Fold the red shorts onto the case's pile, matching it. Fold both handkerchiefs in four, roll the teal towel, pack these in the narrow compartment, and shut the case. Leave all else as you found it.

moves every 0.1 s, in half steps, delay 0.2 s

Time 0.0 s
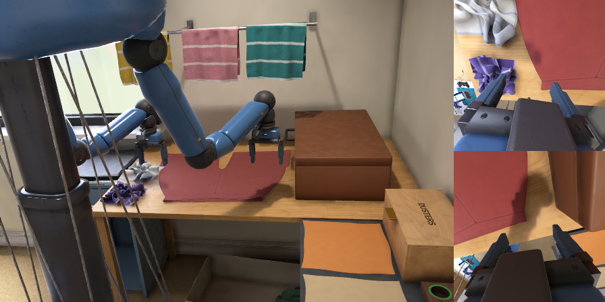C523 R525651580500600500596500473094e470616527 L413659611500600500596500473094e361618554

hold
R498492504506502498500 L494488505504498499500
R493480511512504495500 L485472510513494497500
R489472512518506493500 L479462515517490496500
R490468513521508493500 L477460516520490496500
R490470513519506495500 L477460516520490496500
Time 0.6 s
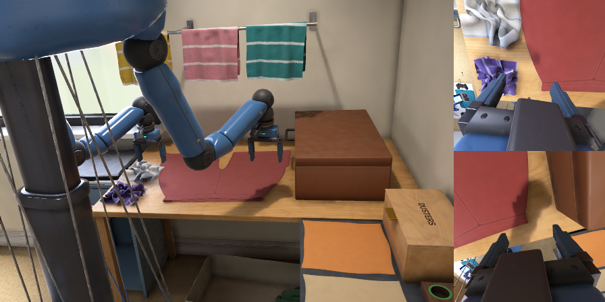C523 R524648582503600508596499471094e468617525 L410654614502600508597500477094e358619552

R492470515519506495500 L478460518519490497500
R492470515519508495500 L478460518519490497500
R492468515521508493500 L478460518520490496500
R489458515519506492500 L476454518519490497500
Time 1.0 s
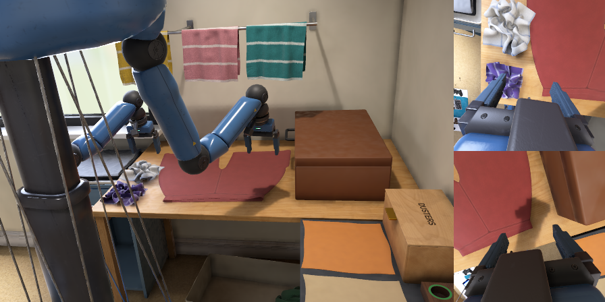C523 R522641585508597522594500465094e465618522 L405645617503597523599501485094e355620548

R486448511516506492500 L472444516517490499500
R486442511515508493500 L470436517517490499500
R487442513515508493500 L470436517518490500500
R487442513516506492500 L471434519518490500500
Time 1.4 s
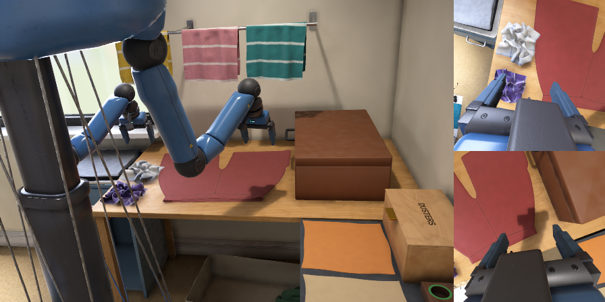C523 R520630588516593534592499460094e463619520 L399633621502593536600500493094e354620547

R487442513516506492500 L470434517518490500500
R487442513515508493500 L470434517518490500500
R486440511516508494500 L470436517518490500500
R486440511518508493500 L468436518518490500500
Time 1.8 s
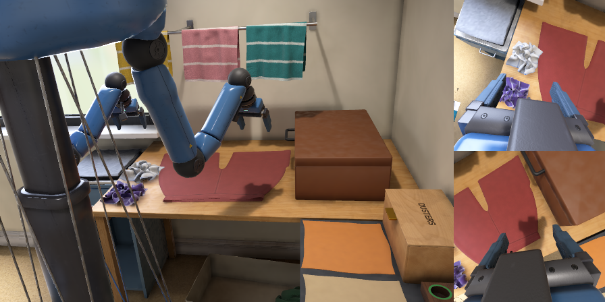C523 R517617591523587544589499455094e462619521 L393619625499587549600501500094e355620549

R487442513516506492500 L470434517518490500500
R492456509511504494500 L479452512513492500500
R497480503 L491480505
L498496501503498500500
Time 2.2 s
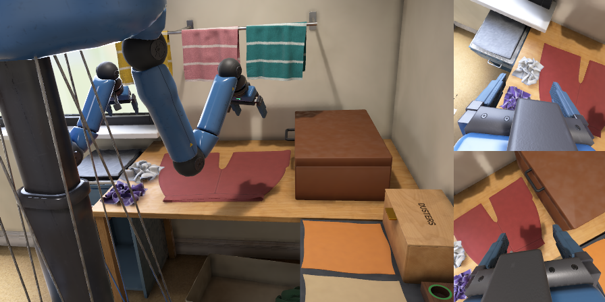C523 R514605593530580552587500450094e462619523 L386606628496580560600500507094e357619552

hold
L502500499500500500500
B501497501
B503488503
